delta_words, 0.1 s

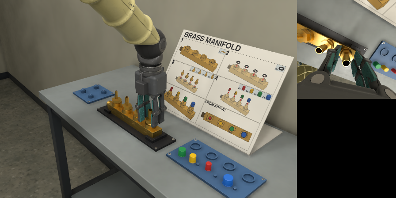R 8 462 805, 1 100 1, 76 0 -65, 41. Camera 537, 0 45 89, 100 0 0

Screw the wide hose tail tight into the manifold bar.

R left 1 up 1 away 2 ccw 28
